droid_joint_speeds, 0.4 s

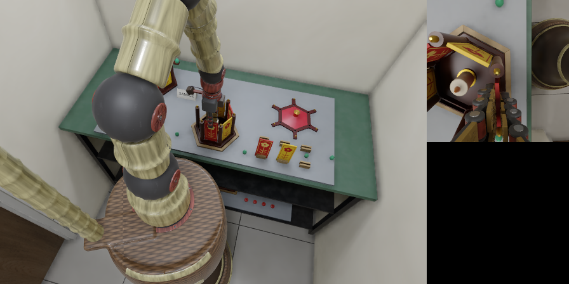R joints 31 2 47 109 0 22 83, 373 -207 169, 0 0 -100, -91 42 0, 4. Torso joints 344. Base. Camera -259 -82 1039, 52 -11 -84, -19 -98 2

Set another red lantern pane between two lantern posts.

[0.00, 0.03, 0.02, -0.02, 0.00, -0.04, 0.00, 1.00, 0.000, 0.000, 0.000, 0.000]
